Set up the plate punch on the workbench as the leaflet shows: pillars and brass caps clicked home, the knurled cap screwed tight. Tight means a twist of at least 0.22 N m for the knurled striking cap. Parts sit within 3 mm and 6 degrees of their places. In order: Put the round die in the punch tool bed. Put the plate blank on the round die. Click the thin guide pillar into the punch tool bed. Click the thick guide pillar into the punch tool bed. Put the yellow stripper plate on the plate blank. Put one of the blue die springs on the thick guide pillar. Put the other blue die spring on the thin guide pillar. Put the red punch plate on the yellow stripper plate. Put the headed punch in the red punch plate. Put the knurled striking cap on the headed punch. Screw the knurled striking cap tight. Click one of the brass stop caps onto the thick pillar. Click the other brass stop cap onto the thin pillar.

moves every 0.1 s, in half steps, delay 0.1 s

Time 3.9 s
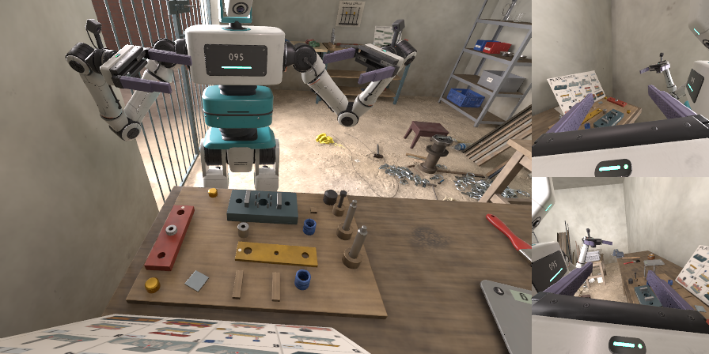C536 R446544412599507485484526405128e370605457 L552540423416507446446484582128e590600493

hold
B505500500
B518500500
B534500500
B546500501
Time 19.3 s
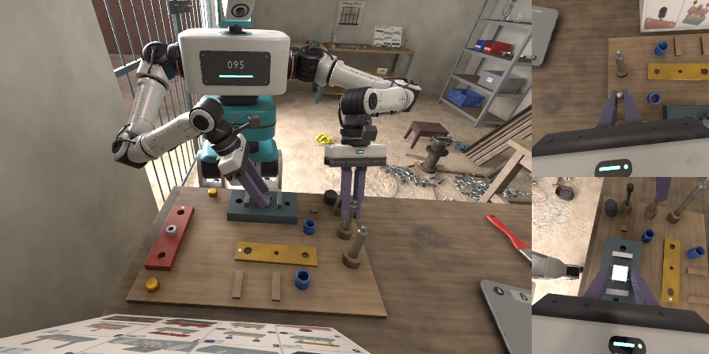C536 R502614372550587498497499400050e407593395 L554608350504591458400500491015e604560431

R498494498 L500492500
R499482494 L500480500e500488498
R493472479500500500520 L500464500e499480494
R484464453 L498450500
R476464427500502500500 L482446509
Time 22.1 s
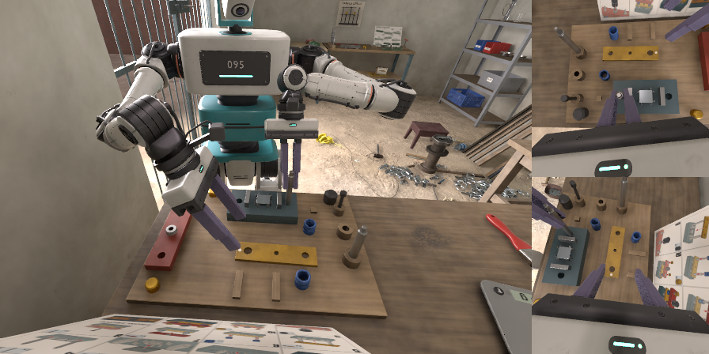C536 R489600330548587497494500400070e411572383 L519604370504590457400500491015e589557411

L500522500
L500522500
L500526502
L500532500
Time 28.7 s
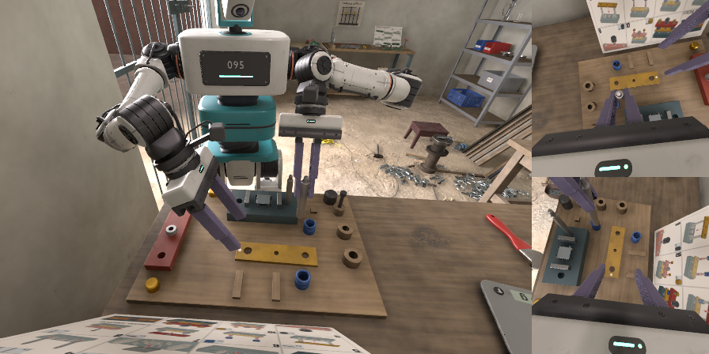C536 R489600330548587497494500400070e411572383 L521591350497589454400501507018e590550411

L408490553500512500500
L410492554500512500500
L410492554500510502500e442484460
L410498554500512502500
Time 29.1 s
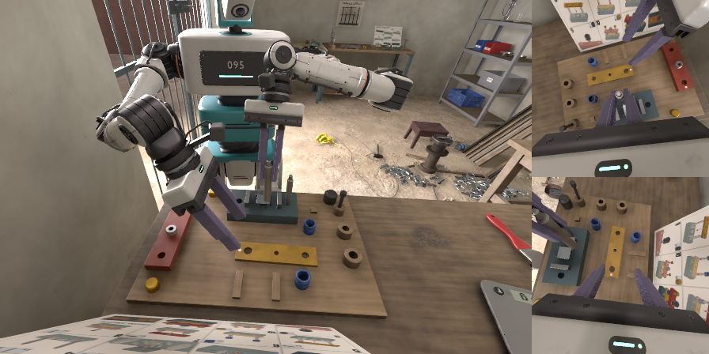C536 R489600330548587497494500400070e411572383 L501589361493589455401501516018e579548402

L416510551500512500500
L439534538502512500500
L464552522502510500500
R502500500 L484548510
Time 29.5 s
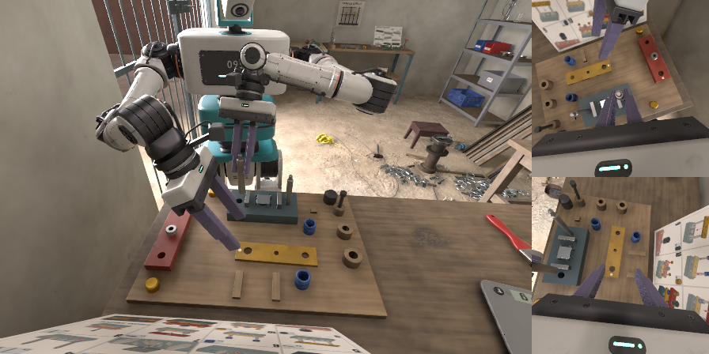C536 R488600330548587497494500400070e411572383 L485594371490589456403501524018e566548396

L495528503500502502500
L500512502
L502502500500502500500
hold
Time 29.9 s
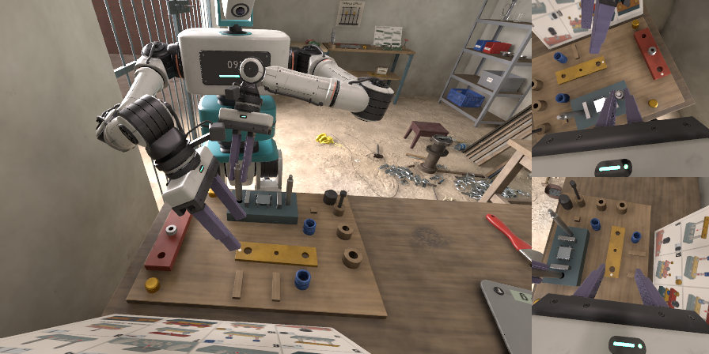C536 R489600330548587497494500400070e411572383 L484600372488589456403500526018e566552396

L500498500
hold
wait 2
L498506500
L498512498498500500500
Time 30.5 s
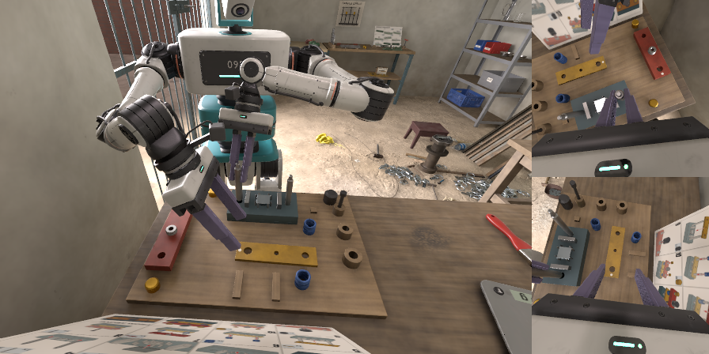C536 R489600330548587497494500400070e411572383 L484599372488589456404500527018e566552396

L500518498
L500520500
L500520500
L500520500
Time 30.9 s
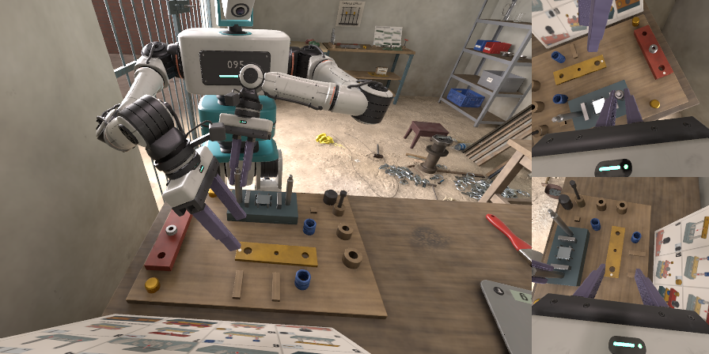C536 R489600330548587497494500400070e411572383 L484603371488589455404500527018e566554396

L500520500
L500520500
L500524500
L500530500
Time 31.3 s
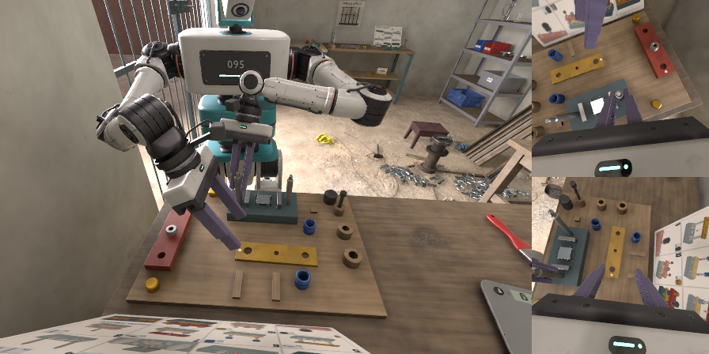C536 R489600330548587497494500400070e411572383 L484606371488588455404500526018e566556396

L500530500
L500528500
L500520502
L500512502
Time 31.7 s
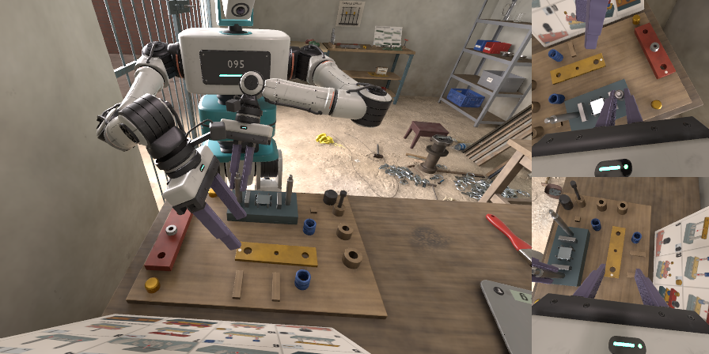C536 R489600330548587497494500400070e411572383 L484606371488588454403500526018e567557396

L500502502
L500496502
L500494502
hold
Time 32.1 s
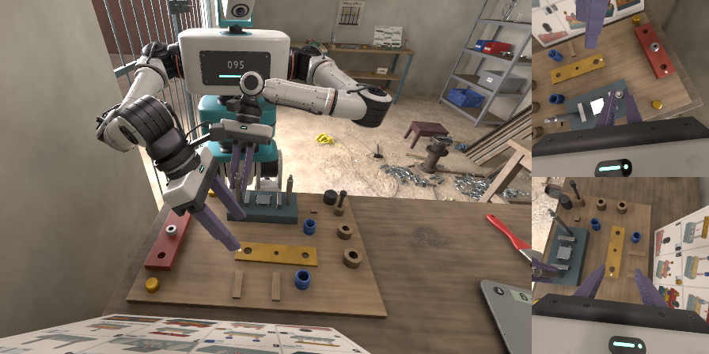C536 R489600330548587497494500400070e411572383 L484606371488588454404500526018e567557396

hold
L500498502500500500500
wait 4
L500498500
hold
hold
L500500500500500500515
hold
hold
hold
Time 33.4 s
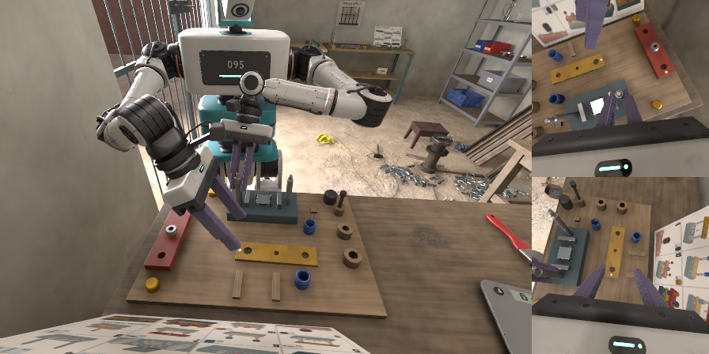C536 R489600330548587497494500400070e411572383 L484606371488588454404500526018e567557396

hold
hold
L500498502
L500484502502500498500
L500464500
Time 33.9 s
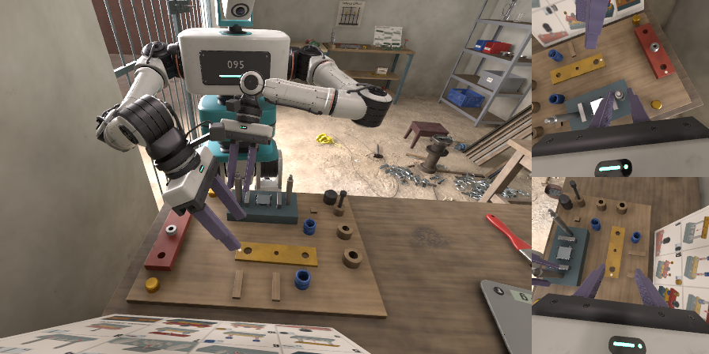C536 R489600330548587497494500400070e411572383 L484606371488588454403500526033e567556396

L500438498
L505422497
L523418486
L547426471500500500519
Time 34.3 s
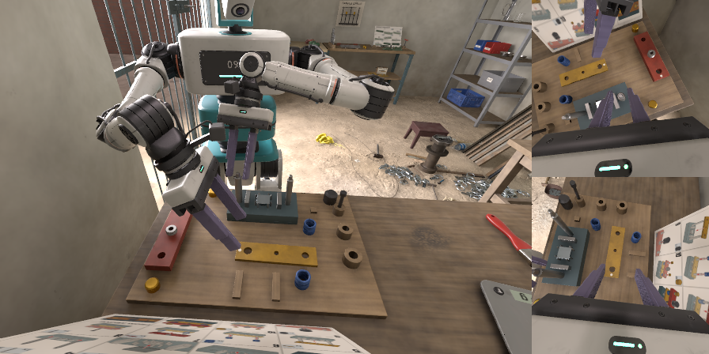C536 R489600330548587497494500400070e411572383 L484594371488588455404500526033e566550395

L570456459
R502502500 L584484449
R510506502 L590500444
R523510506 L591502442498498500500
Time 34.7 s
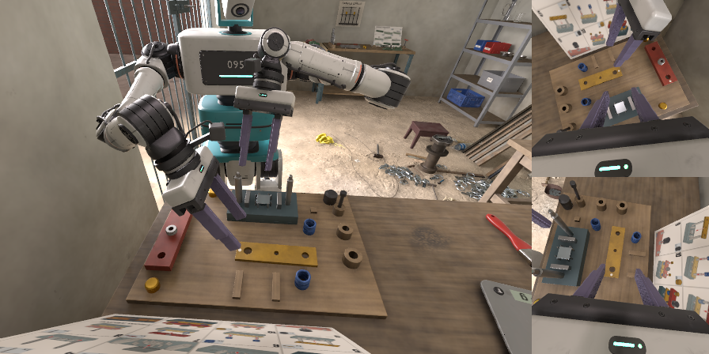C536 R489600330549587497494500400070e411572383 L498584363488588455404500527052e578546401

R541520509 L590504444
R557530512 L590502444
R571538514 L592502445498500500500
R575544515 L590502446
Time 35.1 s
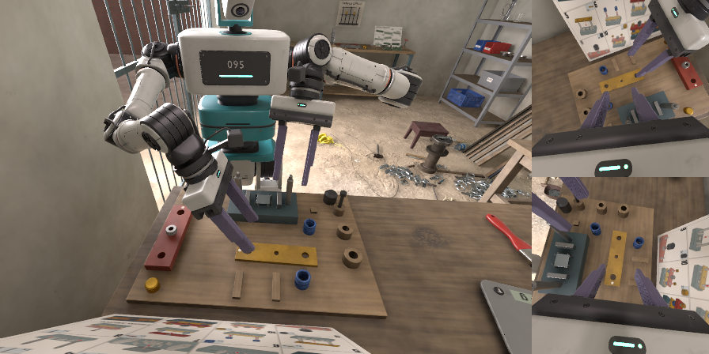C536 R497604331548587497494500400070e416573384 L518584350488588454403500526052e590549411

R561546512 L584502449
R543542509 L572502455498498500500
R520532503 L552502466
R506520501 L532502481
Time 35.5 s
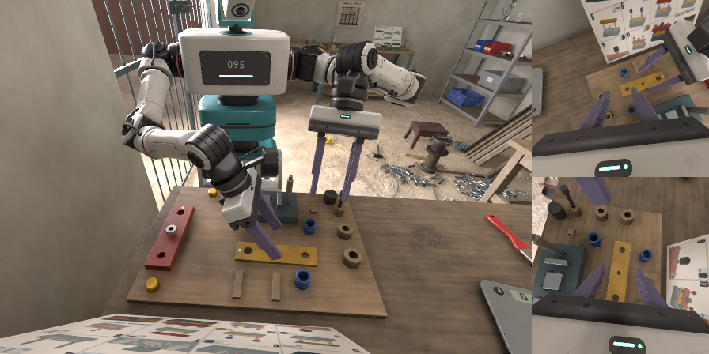C536 R510614334548588498494500400070e425575385 L536585339488588454403500526052e597550418

R500510500 L513500492498500500500
hold
L500500500
hold
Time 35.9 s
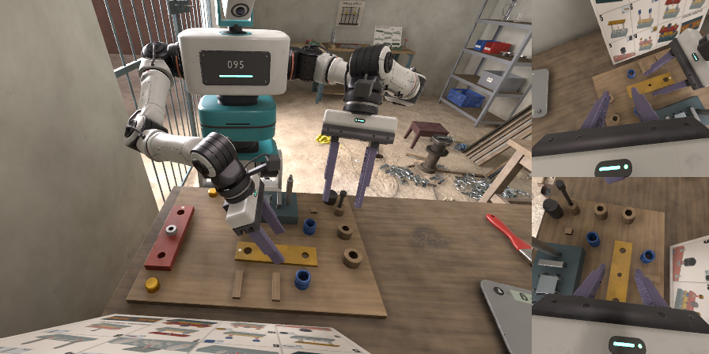C536 R511617334548587497494500400070e426577386 L540585337488587453403500526052e598551420

hold
R500508500
R500516500
R498524500498502500500
R498526500
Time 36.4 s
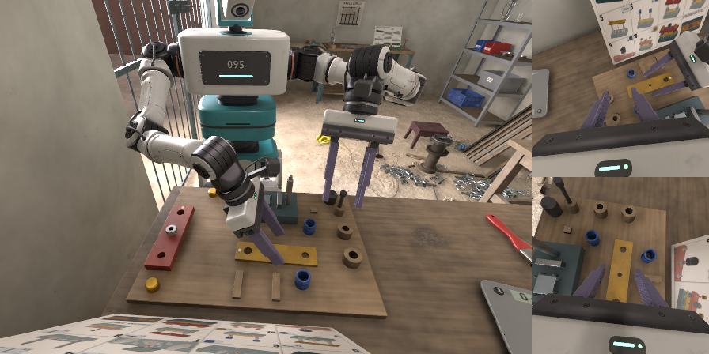C536 R511619334549587497494500400070e426577386 L540585337488587453403501526052e598551420

R498522500
R500516498
R500510500
hold
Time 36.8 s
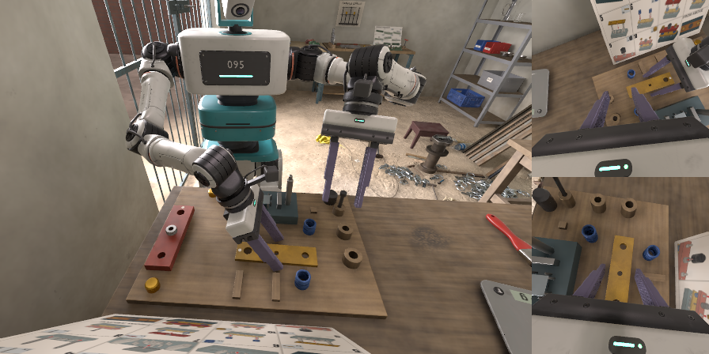C536 R511623334549587496493499400070e425580387 L540585337488587453403501526052e598551420

R500500500
hold
R500500500500500500468
hold
R500500500
hold
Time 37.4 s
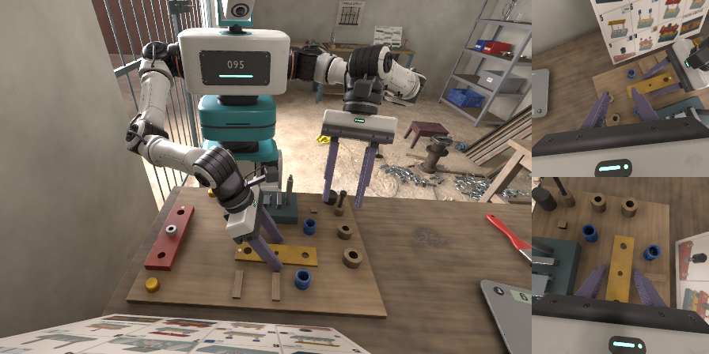C536 R511624334549587496493499400055e425580387 L540585337488587453403501526052e598551420

hold
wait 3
R500486500
R499470504e502496498
R497440518
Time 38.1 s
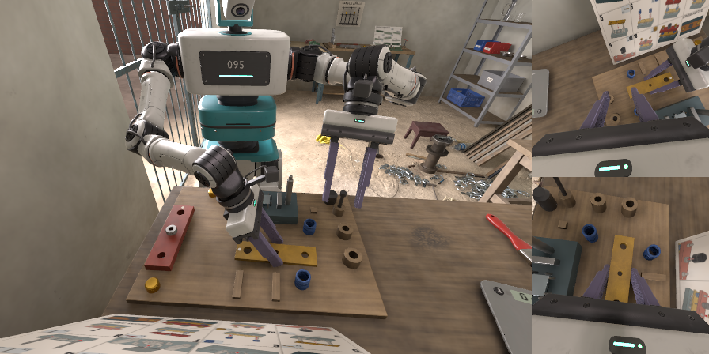C536 R511623334548588496493499400050e425580387 L540585336488587453403501526052e598551420

R494420536500498500500
R487414553
R484418568500498498500 L498500500
R483422576 L495506495
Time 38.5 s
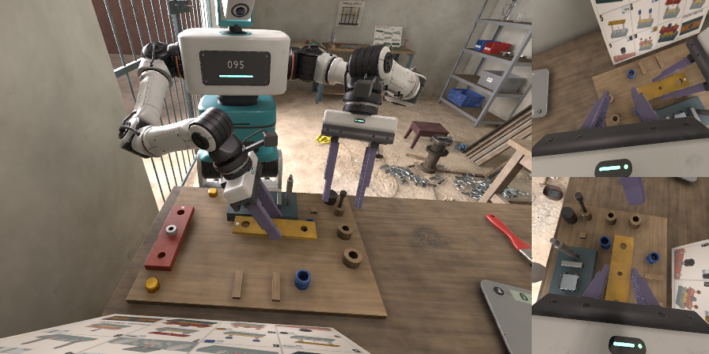C536 R509607343548588496494499400050e422578386 L540585336488587453403500526052e598551420

R482426582 L488514486
R482428584 L478528474
R480434582502498500500e479482492 L468542462e474510471
R483456576e473478491 L462552451
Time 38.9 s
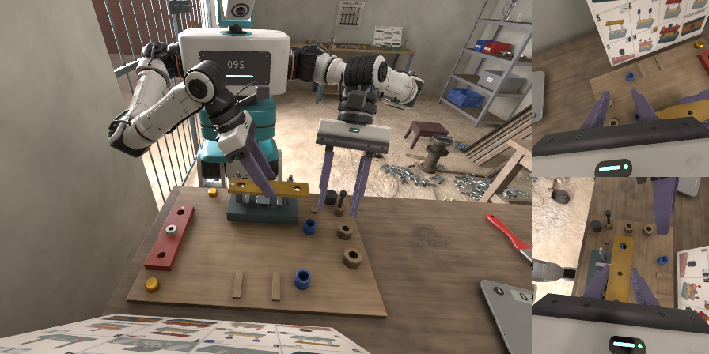C536 R505591361548587496494499400050e416577385 L537590332488588453403500526052e595552417

R485482564502496500500e464482494 L456556446
R491502539e472494499 L454562446
R496514513e485506504 L458562448
R500512502e493508503 L467558458
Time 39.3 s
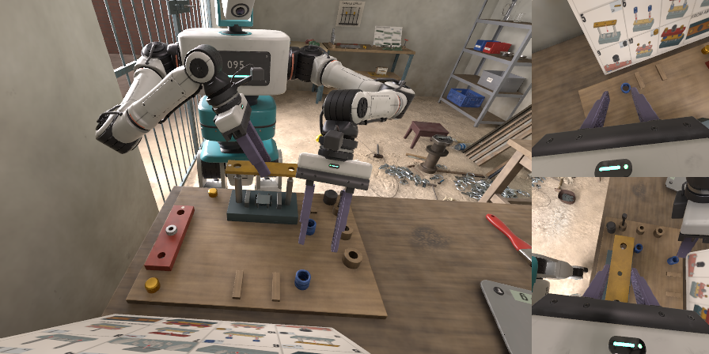C536 R502589372548588497496499400050e410573384 L527602321488588454403500526052e586556408

Re496502501 L476550472
L488536486
L495522495
hold
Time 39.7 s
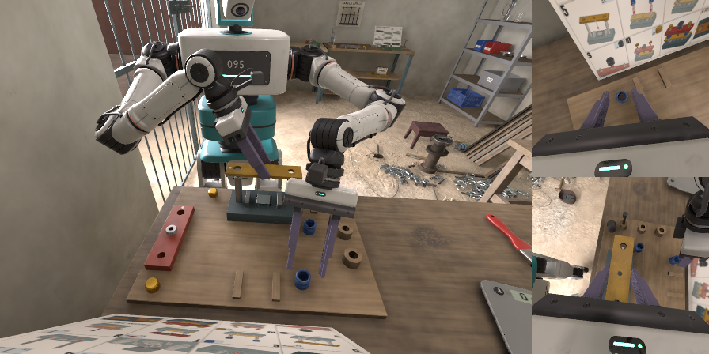C536 R502590372548588498496500400050e409574384 L523612315488588453403501526052e579560404

L500502500
R500496502
hold
hold
hold
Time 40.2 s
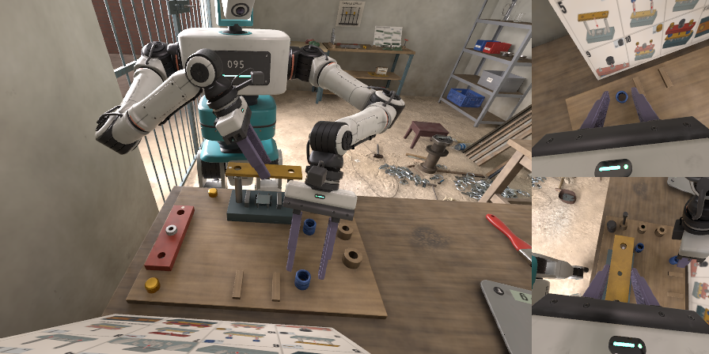C536 R503590372548588498496499400050e409574384 L523613315488587453403501526052e579561404

R500504500498500498500 L500508500
R500510500 L498520500
R500516500500502498500 L498532502
R500516500 L498536502
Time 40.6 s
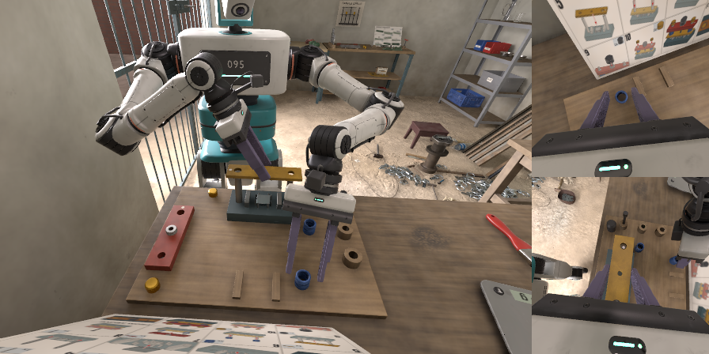C536 R503592372549587497496499400050e409575385 L523616315488587453403500526052e579562404

R500518500 L500530500
R498518500 L500522500500500500468
R498522500 L500512502
R500530500
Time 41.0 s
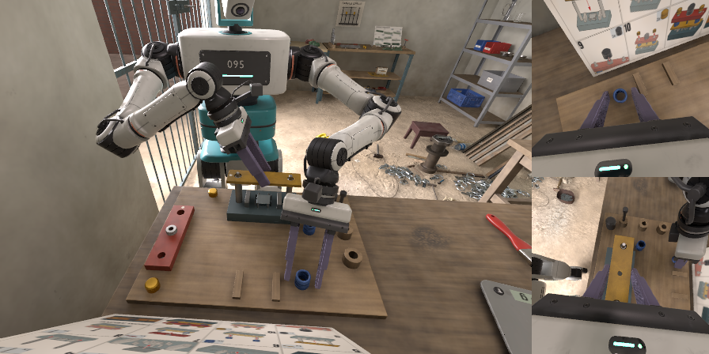C536 R503597372549587497495499400050e408578386 L523622315488588453403501526052e579565405

R500536500
R500542500
R500542500
R500536500
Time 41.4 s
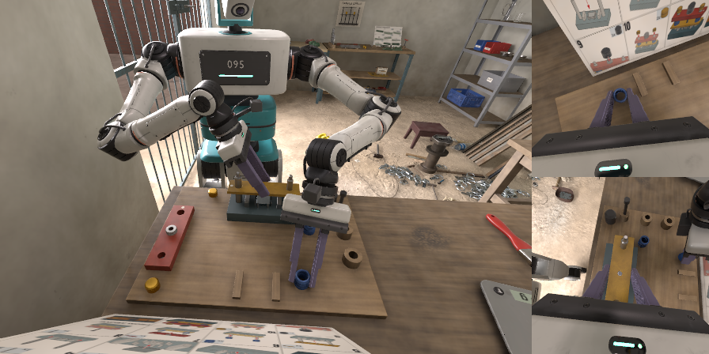C536 R503606372549587497495499400050e405582389 L522622315488588453403501526031e579565405

R500526500
R500516500
hold
R500500500
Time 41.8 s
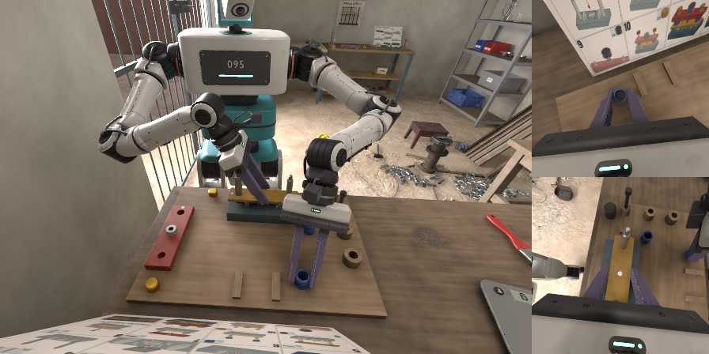C536 R503612372549587497495499400050e404585391 L523622315488588453403501526030e579565405

hold
hold
R502500500500500500514
hold
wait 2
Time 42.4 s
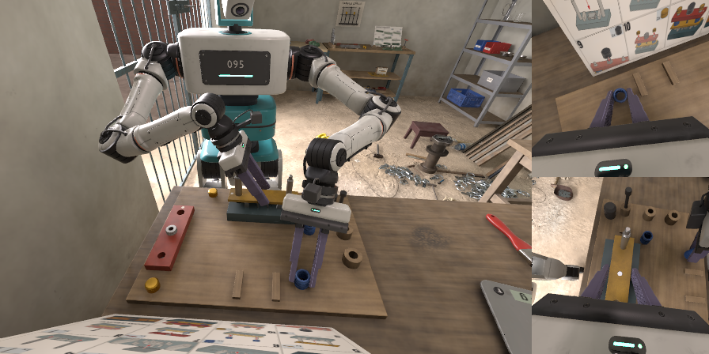C536 R503612372549587497496499400063e404585391 L522622315488587453403501526030e579565405

R498502502500500500500
hold
R498494500500502500500
R500480498500506500500
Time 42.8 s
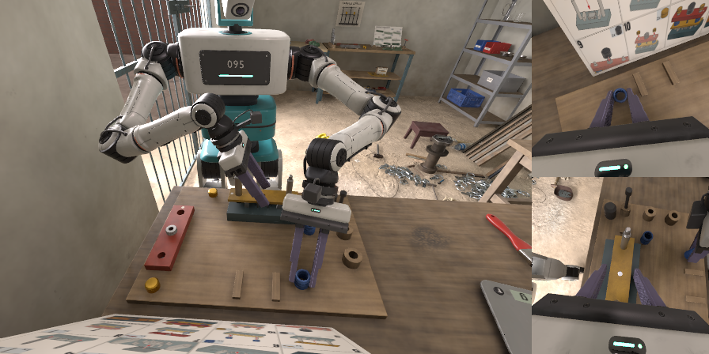C536 R503612372549587497495499400064e404586391 L523622315488587453403501526030e579565405

R498458498500512500500
R496432497500520500500
R489422494500526502500e520466479
R480426488502532502500
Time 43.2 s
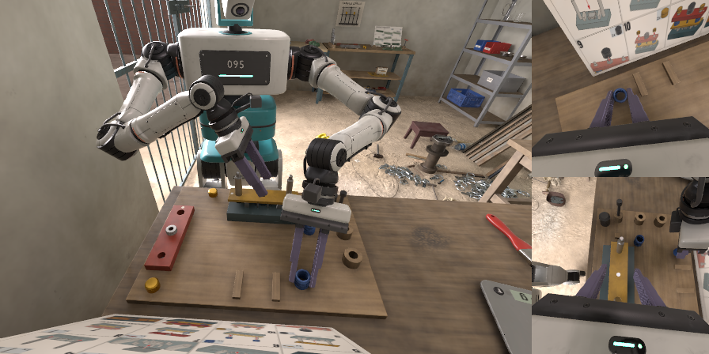C536 R502600371549587491484499401064e405582388 L523622315488587453403501526030e579565405

R467440480502536502512e495460483
R456458474502536502500e470456487
R446478471502536502500e458468495 L500492502
R439494467502536502500e449472502 L497482504
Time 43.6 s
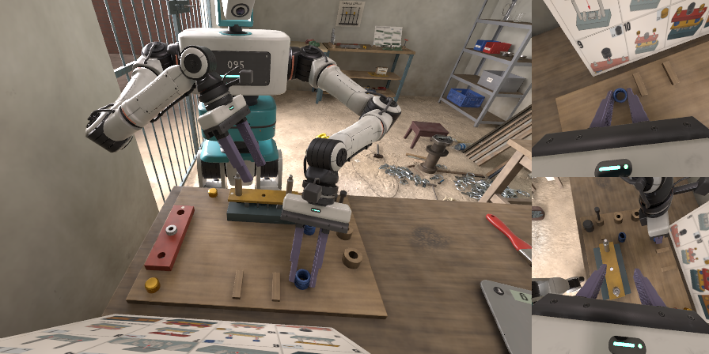C536 R494589367543588479458499409070e404573385 L523622315488587453403501526030e579565405

R433506464502536502500e442476506 L487468516
R429514464502536502500 L474454536
R427518463502538502500 L462446555502500500500
R425520463502538502500 L454446567
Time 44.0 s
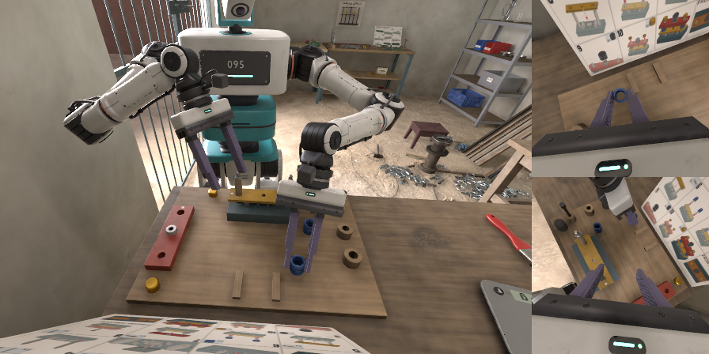C536 R479590359535588469435500424076e393569386 L519614321488587453403501526030e580562405

R425520463502536502500 L449452577
R425520463502536502500 L446454578
R425520461502538500500 L446456578
R425520463502538500500 L446456578
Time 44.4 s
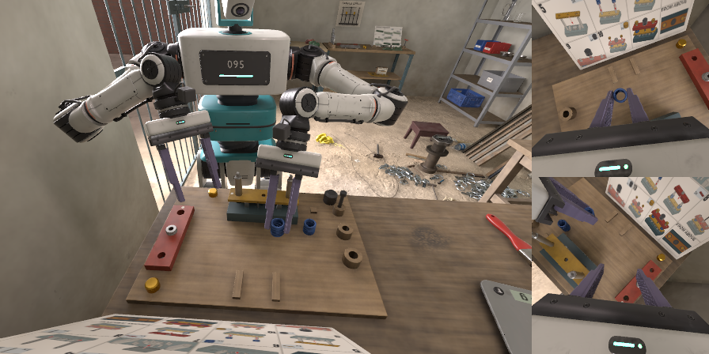C536 R463595351525589462416500446076e383570391 L508603337488587453403500526030e581559405

R425518463502536502500 L444456578
R427520465502536502500 L444456580
R438518471502532500500 L444456580
R457512481502522500500 L444458580e458470473
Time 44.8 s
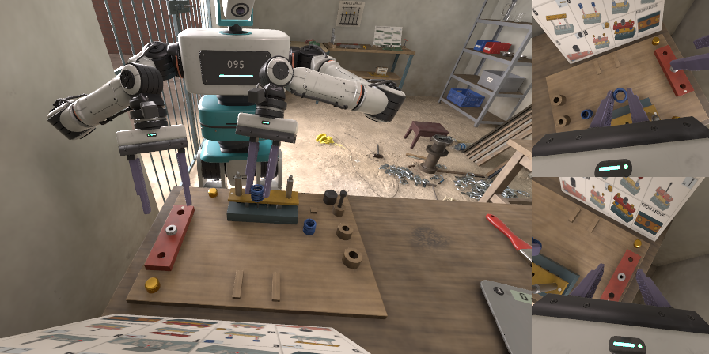C536 R447599343513590459404501471076e375571395 L496593354488587453403500526030e576555401

R476506488500512502500 L449464575e458470475
R489502494500506502500 L455476565e459458479
L465490549e472458487
L481508527
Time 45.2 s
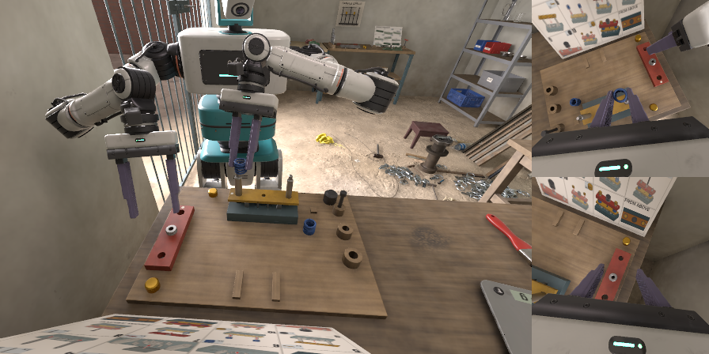C536 R442600341509590458402500479076e373571397 L485586369488587453403500526030e567547396

L494512509
hold
L500502500
hold
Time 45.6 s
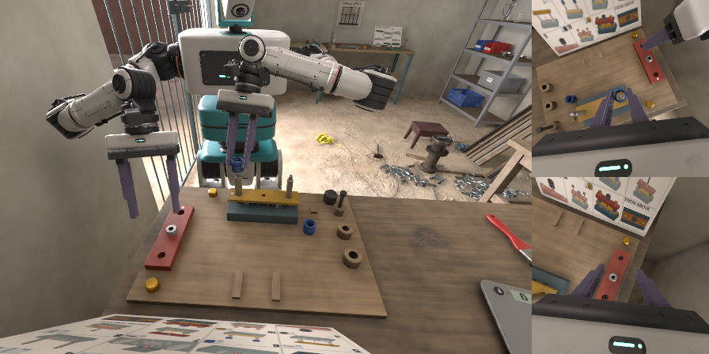C536 R442600341509590458402500479076e374571397 L484588372488588454403500526030e565546395

hold
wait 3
L500506500
L500512500
L500518498498500500500
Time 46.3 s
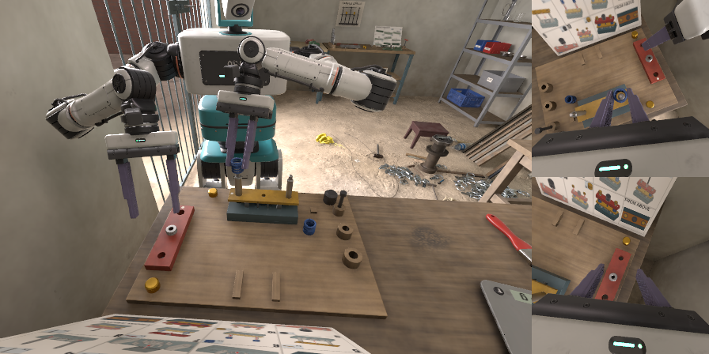C536 R442600341509590458402500479076e374571397 L484589372488588454403500526030e565546395

L500520498
L500520500
L502520500
L502522500
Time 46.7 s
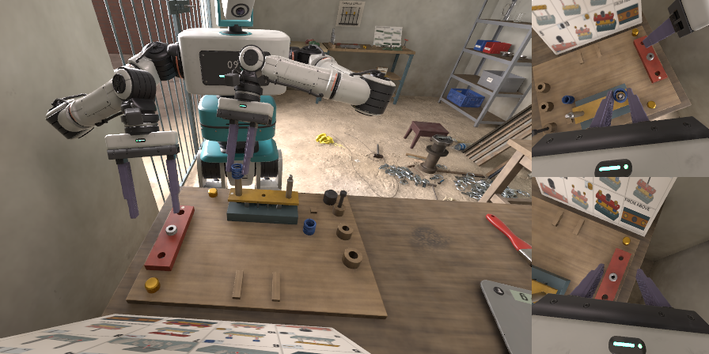C536 R442600341509590458402500479076e374571397 L484593371488587453403500526030e565548395

L500524500
L498534500
L500542500
L500542500
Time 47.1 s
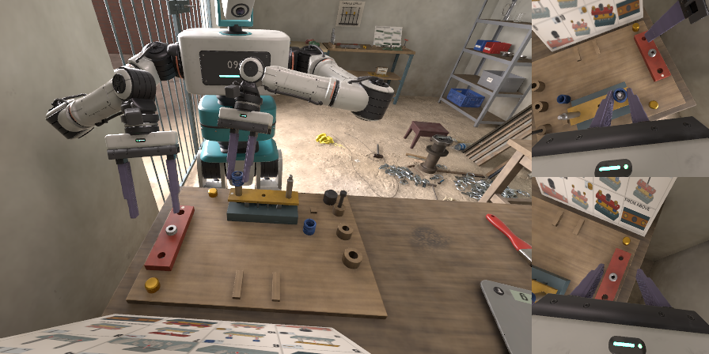C536 R442600341509590458402500479076e374571397 L484600371488587453403501526030e566552396

L500536500
L500526500
L500518500
L500508500
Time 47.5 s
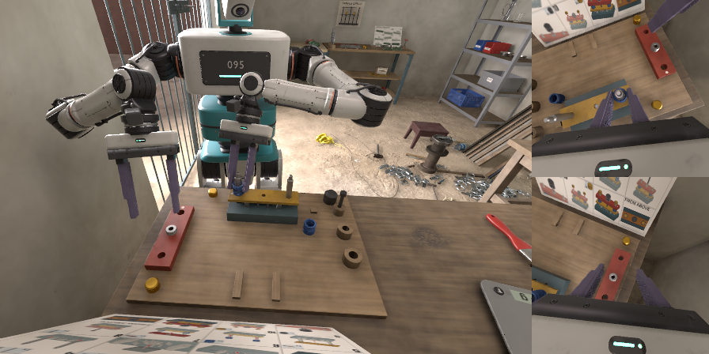C536 R442600341509590458402500479076e374571397 L484607371488587453403500526030e567556396

hold
hold
L500500502500500500515
hold
L500500500
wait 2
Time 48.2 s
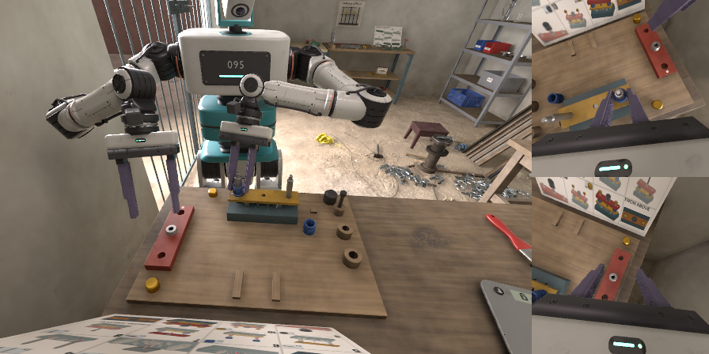C536 R442600341509590458402500479076e374571397 L484608371488587453403500526030e567557396

hold
R502504502500502500500 L500494500
R505510505500506500500 L500484500
R509520510500514500500 L500462500
